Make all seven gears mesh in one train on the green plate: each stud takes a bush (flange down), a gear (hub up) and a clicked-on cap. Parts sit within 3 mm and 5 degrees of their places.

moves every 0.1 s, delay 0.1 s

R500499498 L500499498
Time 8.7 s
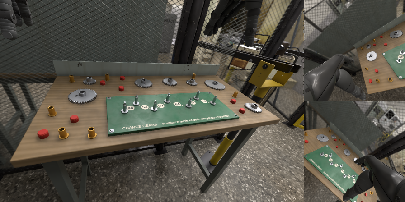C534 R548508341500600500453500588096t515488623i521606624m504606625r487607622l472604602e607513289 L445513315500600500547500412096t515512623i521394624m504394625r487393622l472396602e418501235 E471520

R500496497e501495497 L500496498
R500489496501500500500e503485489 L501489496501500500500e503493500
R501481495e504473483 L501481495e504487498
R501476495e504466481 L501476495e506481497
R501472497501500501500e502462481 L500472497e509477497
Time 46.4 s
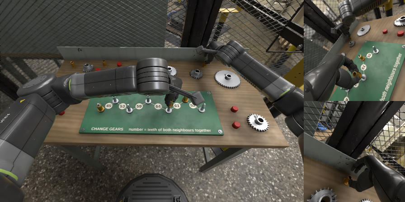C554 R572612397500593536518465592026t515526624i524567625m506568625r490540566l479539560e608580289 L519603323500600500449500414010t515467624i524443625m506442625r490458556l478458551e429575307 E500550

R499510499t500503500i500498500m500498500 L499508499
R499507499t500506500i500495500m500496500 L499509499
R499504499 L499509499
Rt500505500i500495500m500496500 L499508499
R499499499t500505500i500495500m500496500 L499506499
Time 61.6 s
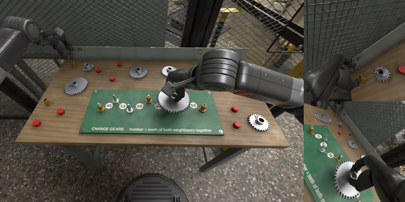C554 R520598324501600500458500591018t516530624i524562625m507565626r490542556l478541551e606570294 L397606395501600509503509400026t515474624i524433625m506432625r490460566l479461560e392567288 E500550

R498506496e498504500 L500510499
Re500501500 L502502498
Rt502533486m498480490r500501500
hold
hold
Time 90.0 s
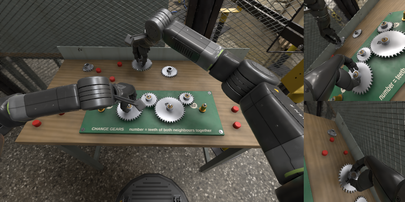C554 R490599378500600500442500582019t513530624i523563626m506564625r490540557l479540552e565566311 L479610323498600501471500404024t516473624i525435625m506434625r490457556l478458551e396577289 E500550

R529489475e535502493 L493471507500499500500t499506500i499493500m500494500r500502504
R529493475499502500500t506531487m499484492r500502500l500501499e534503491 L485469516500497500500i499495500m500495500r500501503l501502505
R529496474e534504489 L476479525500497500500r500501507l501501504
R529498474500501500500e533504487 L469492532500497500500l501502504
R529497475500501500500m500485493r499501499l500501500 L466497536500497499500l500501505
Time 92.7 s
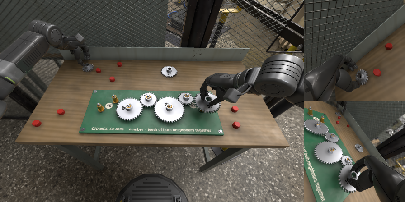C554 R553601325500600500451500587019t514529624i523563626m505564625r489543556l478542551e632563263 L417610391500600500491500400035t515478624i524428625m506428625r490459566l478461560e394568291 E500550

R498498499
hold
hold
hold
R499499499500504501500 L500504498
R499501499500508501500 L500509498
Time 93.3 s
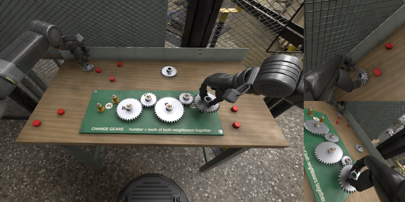C554 R553601325500600500451500587019t514529624i523563626m505564625r489543556l478542551e632564263 L416610391500600500491500400035t515478624i524428625m506428625r490459566l478461560e394569291 E500550

R499505499500506501500 L500512499
R499507499 L500511499t500498500i500503500m500503500
R500508499 L500509499500499500500t500495500i500505500m500505500
R500507499 L500506499i500505500m500505500
R500507498 L500503499500500500500t500496500i500505500m500505500
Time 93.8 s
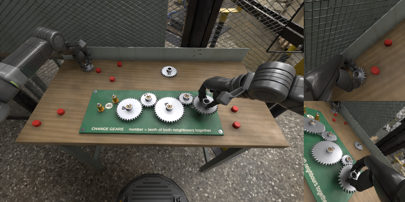C554 R553605325499600500457500590019t514529624i523563626m505564625r489543556l478542551e632566263 L417616391500600500492500400029t515475624i524432625m506431625r490459566l478461560e395571291 E500550

R500507499 Lt500496500i500505500m500505500
R500506499 Li500505500m500505500
R500504499 Lt500501500i500501500m500501500
Lt501489497i499506498m500505497r500500499l501499499
R500498499 Lt502476492i498511496m499511495r500500497l501499497
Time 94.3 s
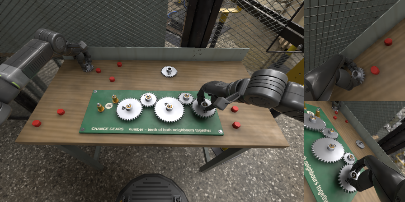C554 R553610324499600500457500590019t514529624i523563626m505564625r489543556l478542551e632567262 L417617391500600500492500400023t515473625i524436626m506435626r490459566l478461560e395571291 E500550

Lt503467487i497516494m499515493
Lr500500497
Rt505529488m501486494 L499497499t503470488r500500497l501500498
R500500499t504527490i498483494m501487495 L500490499t503473490i498514495m500513495l501500498
R499504499t503520494i498487496m501491497 L500481499t503475491r500500497l500500498
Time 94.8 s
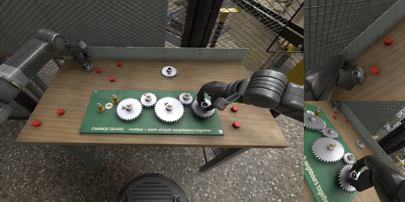C554 R553610324499600500457500590019t514529624i523563626m505564625r489543556l478542551e632567262 L416617391500600500492500400019t515470624i523437625m505437625r490459562l479460556e395571291 E500550

R500503499t501507498i499496499m499497499 L503470496500501500500t503476491i498513496m500512495l500500498
R500500499t499500500i499501500m499500500 L506463491500502500500t502477492i498512496r500499497l500500498
Rt500499500i500502500m499501500 L513461483500503500500m500511495l500499498e489485494
R500497499t500499500i500502500m500502500 L520466474500504500500t502478492r500499497l500499498
R500488499t500499499i500502499m500502499 L525477468500504500500
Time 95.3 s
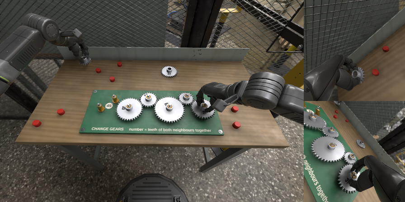C554 R553611325499600500457499590024t514527624i523565626m505565626r489543556l478542551e632568262 L421600386500600500488500401019t515471624i524437625m506437625r490459558l479460553e390565288 E500550

R501479498t500495499i500506499m500505499r500499501l500499501 L529486464500504500500t502478493m500511496r500499498l500499499
R505473496500502500500t501494500i500507500m500507500r500499502 L531494462499505500500i498512496l500499499
R512470492500504500500t501497500i500503500m501503500r500498506l501498505 L531497461499505499500t502479493r499498499
R522478487500506499500r500499504l501499504 L531499461499504499500
R530489483500506499500t500502500m501499500r501498504l501499506 L531499461500504500500
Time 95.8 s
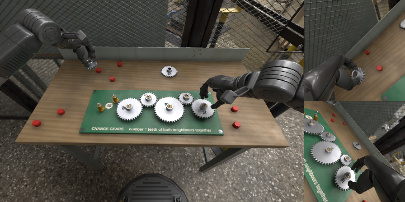C554 R557599323499600500461499592034t515522624i523571625m505571625r490541560l478540554e635561258 L437595366500600501480501402019t515471624i524437625m506436625r490457556l478458551e384565281 E500550

R533496482500506500500r501498503 L531499462500505500500e495499494
R534499481500506500500r500499503l501499504 L531499462499505500500e497498497
R533503481500506500500l500500502 L531498462499504500500
R532507482499506500500r500500502l500500501 L531500462499505499500
R529514484499506500500r500501502 L528503465500505499500
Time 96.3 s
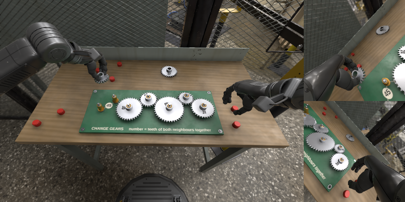C554 R572598314499600501471499596032t515523624i523570625m506571625r490539564l479539559e640551239 L452595348499600501473501404019t515471624i524437625m506436625r489457556l478458551e382565280 E500550

R524521487500506499500 L524506470500504500500
R515523492500504499500 L516510480499503500500
R507520497500502500500 L507512491499502500500
R502511499500501500500 L502508498
R500503500
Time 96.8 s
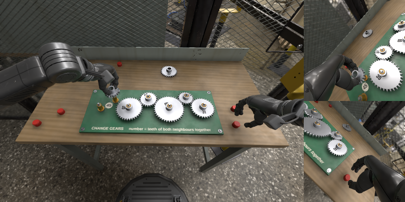C554 R583609309500600500479500598032t515523624i523570625m506571625r490540566l479539559e639543227 L463600335500600500467500406019t515471624i524437625m506436625r489457556l478458551e383569281 E500550

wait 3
R499499500
hold
R499499501 L499499501
hold
L499499500
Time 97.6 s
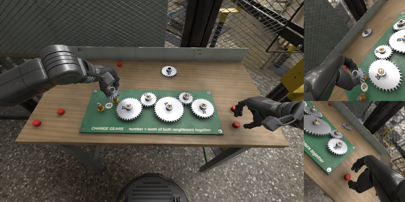C554 R583610309500600500480500598032t515523624i523570625m506571625r490540566l479539559e639543228 L463600336500600500467500406019t515471624i524437625m506436625r489457556l478458551e384569281 E500550

R499499500
hold
R499501500 L499500500
R499505500 L499503500501500501500
R499509500 L500506500
R499511499 L500508499
R500512499 L500509500t501479493i499511497
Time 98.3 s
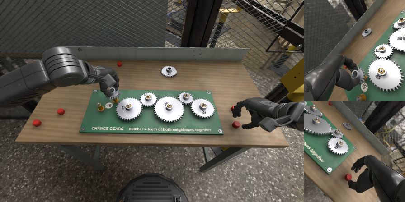C554 R583613309500600500480500598032t515523624i523570625m506571625r490540566l479539559e640544229 L463602336499600501467501406019t515471624i524437625m506436625r489457556l478458551e384570280 E500550

R500513500 L499509500
R499511500t500504500i500496500m500496500 L499509500
R499507500 L499509500
Ri500496500m500496500 L499508500
Rt500503500i500496500m500496500 L499506500501499500500
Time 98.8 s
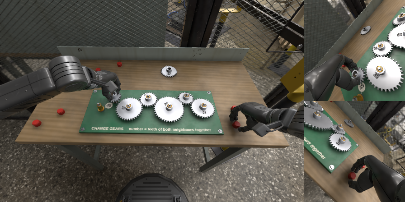C554 R583619309500600500480500598025t515527624i523567625m506567625r490540566l479539559e640546230 L463608335499600501467501406019t515471624i525437626m506436626r489457556l478458551e383572279 E500550

Rt500503500i500496500m500496500 L500503500
R499500500i500496500m500496500 L500501500500500500500
Rt500498500i500495500m500495500
Rt500503499i500499499m500499499
Rt501513497i499496498m500496498r500500498l500500498
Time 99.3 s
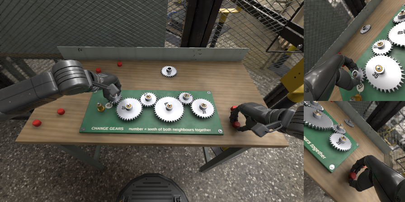C554 R583619309500600500480500598020t515527624i524562626m506562625r490540566l479539559e640546231 L463610336499600502467501406019t515471624i525437626m506436626r489457556l478458551e384573279 E500550

Rt502522493i499493497m500494496r500500497l501500497
R500499500t502522493i499491497m500491496
Ri499490497m500490496r500500497l501501497
R500495500t502521493i498489497m499489496r500500497 L499500500t502477492i497512496m500512495
R499488500t502522492l500500498 L499502500
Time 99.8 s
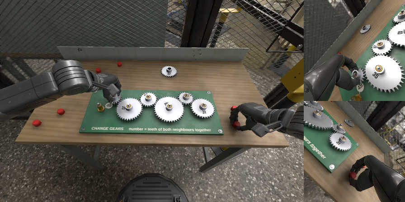C554 R583619309500600500480500598017t515531623i524562625m507563625r490540563l479539556e640546230 L463610336499600502467501406019t515471624i525437626m506436626r489457556l478458551e384573279 E500550

R499483500i498489496m499489495r500500497l500500498 L499504500t501486496i498507498m500507497
R498481500l500500498 L499504500t500499500i500501500m499501500
R497481501r500501497l500501498 Lt500501500i501499500m499499500
R497481502 L499499500t500501500i501498500m500498500
R495482502 L499494499t500501500i500498500m500498500
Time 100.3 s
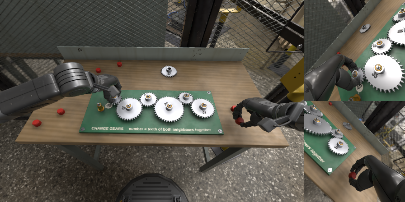C554 R583611309500600500480500598016t515531624i524562625m506562624r490540559l479540553e639544229 L463611336499600502467501406022t515473624i524436626m506436626r489457556l478458551e384574278 E500550

R493482503m500489496r500501498l500501498 L499485499t500502500i500497500m500497500e499491503
R491483504 L499477503500497500500t500507500i500493500m500493500r500501502l500501501e501489507
R490485506 L499470509501491499500t500505500i499494500r500502506l501502505e506489512
R488487507r499502499 L499472518501486499500t500502500i499498500m500498500r500502504l501501504e511491517
R486489507 L498482530501484499500t500499500r501503504l501502504
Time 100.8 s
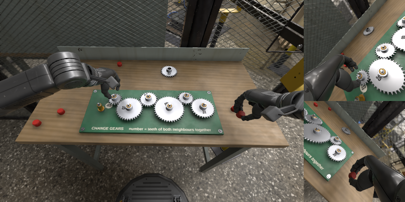C554 R578601312500600500480500598016t515531624i524562625m506562625r490542556l478542551e640547233 L462601338500600503476503403035t515478624i524428626m506428626r490458559l478460554e386569283 E500550

R485491508 L497493537501483499500r501502504l501502503
R484493509 L496498540501482499500
R484495509 L496499539501483499500r500500502l500500502
R483497508500501499500 L496499539501483499500r500500502
R483498508e495511527 L496499538502482499500
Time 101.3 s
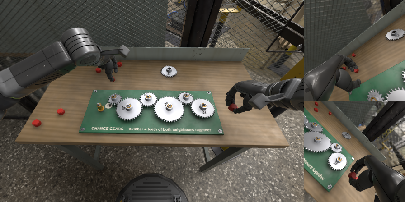C554 R570598316500600500480500598016t515531624i524562625m506562625r490543556l478542551e638556246 L461598358501600503508503400032t515477624i524430626m506429626r491461564l479462558e397569294 E500550

R483498508500500500500e494509525 L496499539502482500500l500500501
R483498508 L496499539502483500500r499499501e526494518
R483499507 L496500539502483499500l500500501e527494517
R483499508 L496500538502482499500e530495516
R483500508 L496504538502482499500e533496516
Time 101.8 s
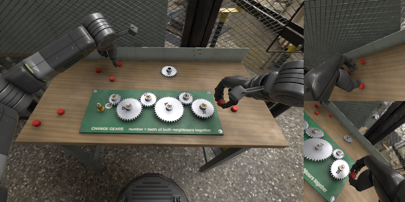C554 R561597320500600500480500598016t515531624i524562625m506562625r490543556l478542551e634561260 L459598380501600505540505409032t515477624i524430626m506429626r490460566l478461559e412567303 E500550

R483501507 L497509536503482499500
R484503507 L497518532502482499500
R486506506 L497522524502485499500
R490511503500500499500 L498522512502491500500
R493510501 L499517504502496500500
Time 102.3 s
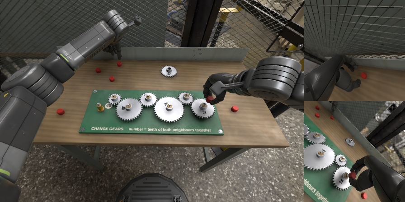C554 R553600324501600500480501598016t515531624i524562625m506562625r490543556l478542551e629566269 L457606397501600508566505425032t515477624i524430626m506429626r490460566l478461559e428568308 E500550

R497505499 L499507500501499500500
hold
L499499499
hold
hold
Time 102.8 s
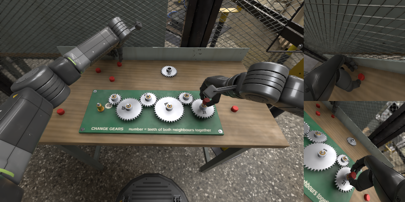C554 R552602325501600500480501598016t515531624i524562625m506562625r490543556l478542551e628567269 L457610397500600509568506427032t515477624i524430626m506429626r490460566l478461559e429569309 E500550

hold
R499498499
L499498498
hold
L499499499
hold
R499499499
R499501498 L499502499
R499504498501500499500 L499506500
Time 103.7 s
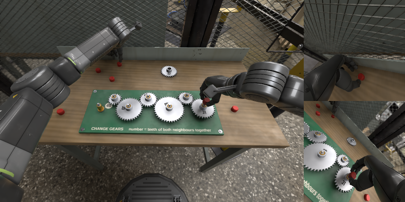C554 R552602325501600500480501598016t515531624i524562625m506562625r490543556l478542551e629567269 L457610397500600509568506427032t515477624i524430626m506429626r490460566l478461559e429569308 E500550

R499505499 L499510501
R499505499 L500512500
R499507499 L500513499
R499508499 L499513499t500498500i500504500m500503500
R499507499 L499509499t500495500i500506500m500506500
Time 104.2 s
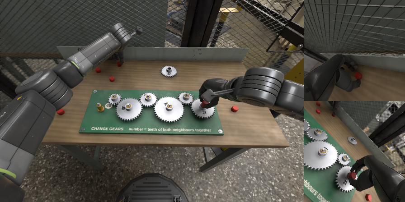C554 R552606324502600500480500598016t515531624i524562625m506562625r490543556l478542551e628569268 L457616398500600509568506427032t515477624i524430626m506429626r490460566l478461559e430572308 E500550

R499507499 L499505499t500495500i500507500
R499507499 L499503499t500495500i500507500m500506500
Lt500496500i500507500m500506500
R499503499 Lt500501500i500502499m500506499
R499499498 Lt500496499i499504499m500503499
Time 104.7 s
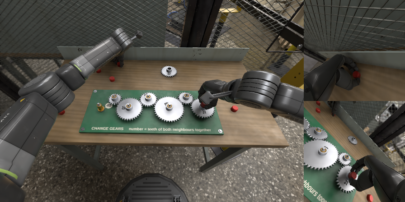C554 R552607325502600501480499598016t515530624i524561624m506562624r490543556l478542551e629569269 L457619398500600509568506427020t515472625i524438626m506437626r490460566l478461559e431573308 E500550

R499497499 Lt501485496i498508497m500505497r500500498l501499498
R499496499 Lt503475491i498511496m500509495r500500497
R499496499 Lt503472490i498513495m500511494l501499497
Lr500500497
Lt503475491i497514495m499512495r500500497l501500498
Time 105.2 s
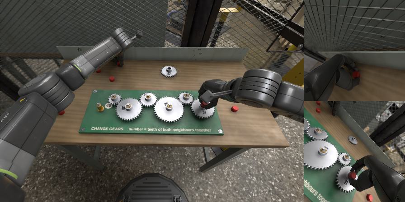C554 R552606324502600500480500598016t515531624i524561624m506562625r490543556l478542551e628569269 L457619398500600509568506427016t515470624i524440625m507438625r490460563l479460557e431573308 E500550

Ll500500498
Rt502519494i498492498m500491496 L499498499r500500497l500500498
R499498499t500507498i499497499m500496498 L499492499
R499499499t500499500i500501500m500501500 L499483499r500499497l500499498
R499498499t500499500m500501500 L501472496500503500500e492487502
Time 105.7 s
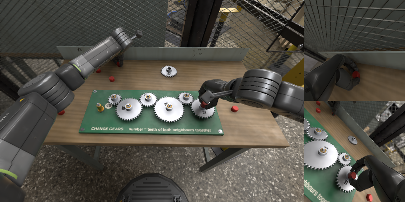C554 R552606324502600500480500598018t515530624i524562625m506563625r490543556l478542551e628569268 L457617398500600509568506427016t514470624i524440625m506438625r490460559l479460554e430572308 E500550

R500495499t500499500i500502500m500502500 L504465491500507500500e486485501
R500487499t500498500i500502500m500502500 L508464484500511500500r500499498l500499498e481488498
R502480499t500495500i500505500m500506500r500499501l500500501 L513468477500515500500
R508481499500501500500i500505500r500498504l500499504 L517478470500517500500
R516485500l501497504 L520486466500517499500r500498499
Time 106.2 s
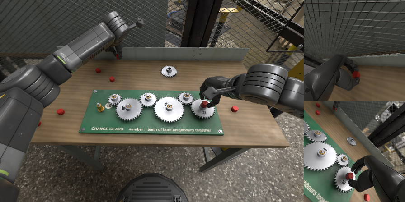C554 R553601325502600501481500598027t515525624i524567625m506568625r490542556l478542551e629566268 L462600390502600509552507415016t514470624i524440625m506438625r490459556l478458551e419567306 E500550

R521490500500501500500i500502500r500499507l500499504 L521493464499517499500
R523496500500501501500r500499505 L522497464499517500500
R525499501i500501500r500500504l500500502 L523499463499517500500e487504493
R525499501500501500500r500500502l501500502 L523500463499517499500e488503494
R524499501500502500500r500500502 L522499463500517499500e490504494
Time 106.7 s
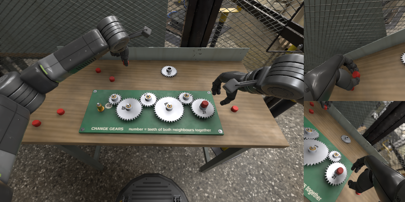C554 R566598325501600500482500598032t515523624i524570625m506570625r490541564l478540556e635560256 L475597371504600508523507403016t514470624i524440625m506438625r490457556l478458551e411570302 E500550

R523500500l500500502 L521500464500517500500e493504495
R524500500500501500500l500500502 L522499464499517500500
R524502500500501500500r500500501 L522500463499517499500
R523505501 L522499464500517499500
R521508501500501500500l501499501 L522499464500517500500
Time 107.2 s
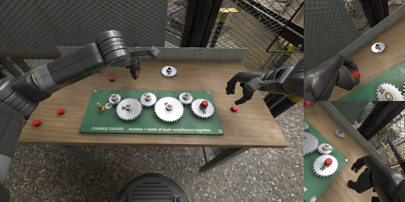C554 R579599326500600500485500599032t515523624i524570625m506570625r490540566l478540559e638555245 L487598351507600506491507401016t514470624i524440625m506438625r490457556l478458551e408572300 E500550

R518512501 L521502465499516500500
R515516500500501500500 L519506468499516499500
R510518500500501500500 L513510478499513499500e498504498
R504519500 L506512488500508500500
R501512499 L501508496
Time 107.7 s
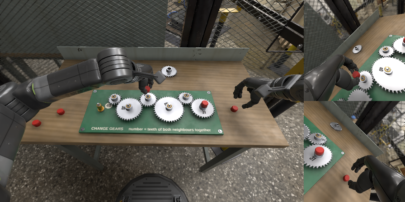C554 R587607327500600500486500599032t515523624i524570625m506570625r490540566l479539560e639553241 L497601336508600503464506407016t514470624i524440625m506438625r490457556l478458551e408575299 E500550

L499503499499501499500
R499499499
L499499499500500500500
hold
hold
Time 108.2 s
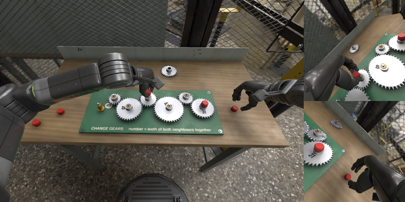C554 R588610327500600500486500599032t515523624i524570625m506570625r490540566l479539560e639553241 L498602335509600503462506407016t514470624i524440625m506438625r490457556l478458551e408575299 E500550

R499502500 L500501500501500499500
R499506501501501500500 L499503500
R499509500 L499505500
R499512499500500500500 L499506500500500499500
R499513500 L499507499
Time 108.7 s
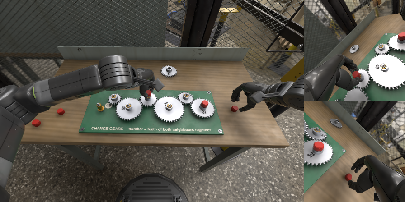C554 R588613327500600500487500599032t515523624i524570625m506570625r490540566l479539560e639554241 L498604335510599504463507408016t514470624i524440625m506438625r490457556l478458551e407577298 E500550

R499512500t500501500i500499500m500498500 L499508499
R499508499t500504500i500496500m500495500 L499508500
R499505499 L499507500
R499502500t500504500i500496500m500495500 L499508500
Rt500503500i500496500m500495500 L499507500
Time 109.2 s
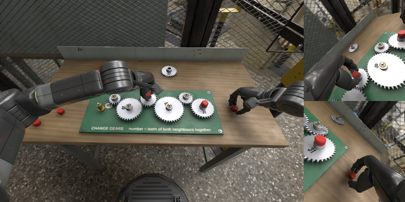C554 R588618327500600500487500599025t515527624i524567625m506566625r490540566l479539560e639555242 L498607336511599504463508408016t514470624i524440625m506439625r490457556l478458551e407579297 E500550

Rt500503500m500495500 L499503500
Rt500500501i500496501m500499500 L499500500
Rt500498500i500496500 L499498500
Ri500495500 L499496500
Rt500506499i499498499m500497499
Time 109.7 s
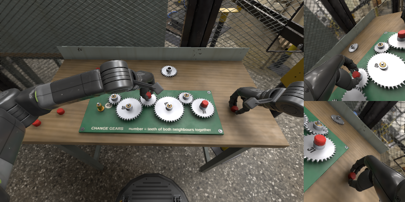C554 R588618327500600500487500599021t515526625i524562626m506563626r490540566l479539560e639555242 L498606335510599504463507408016t514470624i524440625m506439625r490457556l478458551e407578297 E500550

Rt501516496i499495498m500493497r500500497l500500498
Ri499496498l501500497
Ri499494498r500500497
Rt501516495i499492497m500492497r500500497l501501497 Lt504479493i498511496m500509496
R499492499t501518495i498491497r500500497 L499498500t501492498i499504499m500504499
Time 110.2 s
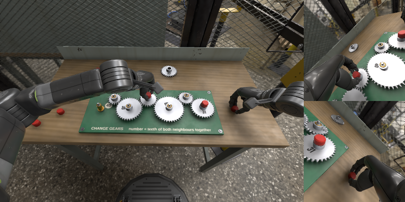C554 R588618327500600500487500599017t515529624i524562625m506562625r490540563l479539557e639555242 L498606335510599504463507408016t514471624i524440625m506439625r490457556l478458551e407578297 E500550

R499484499m499491497r500500497l500500498 L499499499t500501500i500499500m500499500
R498477500r500500497l500500498 L499498499t500501500
R495474501500499500500l500500498 L499495499t500501500i500498500m500498500
R491473501r500501497l500501498 L499488500t500501500i500498500m500498500
R487474502500498500500 L496481501t500504500i500494500m500495500r500501501l500500501
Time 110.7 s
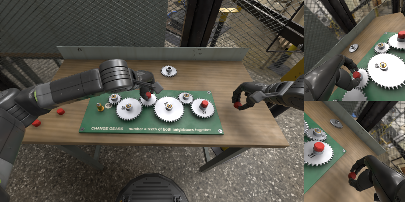C554 R587610327500600500487500599017t515529624i523561625m505561625r490540559l479540554e639554241 L498606335510599504463507408021t514473624i524438626m506437626r490457556l478458551e407578297 E500550

R483478503 L485480510500498501500t501505500i500492500m500494500r500502504l500501504
R480481504500499500500r500501498l500501498 L472484520499497502500t501503500r500501503l500501503
R476485505500498500500 L463490527499497502500r500502506l501502505e479487491
R474489505499498500500e494507524 L461496529499497501500r500501504l500500503e478490488
R473492505500498500500r499502499l500501500 L460499529500497501500m501499500l500499503e481493488
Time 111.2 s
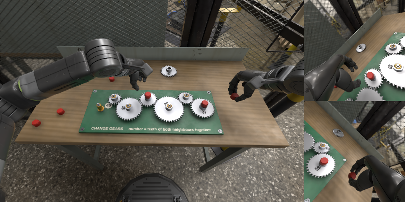C554 R578599329500600500484500599017t515529624i523561625m505561625r490542556l478541551e637557249 L487597343508600503466506406032t515477624i524430626m506430626r490459560l478460554e401572296 E500550

R473494505500498500500 L460500529500496501500r500500502l500500502e484494489
R473497504 L461499529500496501500r500500502
R473498505500499500500 L461498529499497502500r500500502
R472500505500498500500 L461499528499497502500r500500502l501500501
R473499505500498500500 L461499529500496501500l501500501
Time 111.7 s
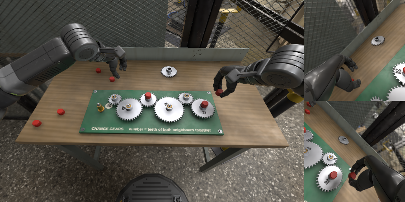C554 R562597333500600500480500598017t515529624i523561625m505561625r490543556l478542551e631564266 L464598361505600502472503404032t515477624i524430626m507430626r490460565l478460558e393568290 E500550

R472498505500498500500 L460499529500496502500
R473498505 L461499529500497502500l500501501
R473499504500498500500 L461500529500497502500
R473500504 L462503528500496501500
R474502505500498500500 L465513525500496501500
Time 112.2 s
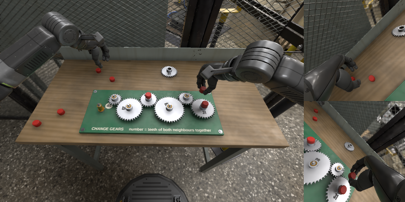C554 R547597335500600499477501597017t515529624i523561625m505561625r490543556l478542551e622568280 L442598377502600501478501402032t515477624i524430626m507430626r490460566l478461560e392567290 E500550

R475505504 L471523521500497502500
R482509502500499501500 L482525513500498502500e504505502
R490512501500499501500 L493521505e502505501
R497508500 L498512500
hold
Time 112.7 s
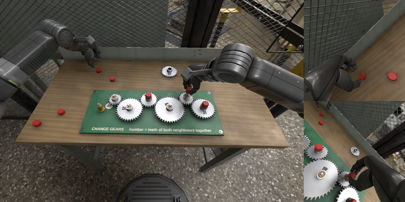C554 R538602337499600499474501597017t515529624i523561625m505561625r490543556l478542551e616572285 L432609385500600500482500402032t515477624i524430626m507429626r490460566l478461560e394569290 E500550

hold
hold
Rt500517495i499492498m500491496
hold
R501499499 L502498499
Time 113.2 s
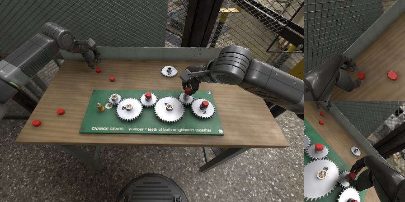C554 R537602337499600499474501597017t515529624i523562625m505561625r490543556l478542551e616572285 L431610385500600500482500402032t515477624i524430626m507429626r490460566l478461560e394569290 E500550

hold
R501499499
hold
hold
R500502498501500499500 L501502499500499500500
R500505497 L501506499
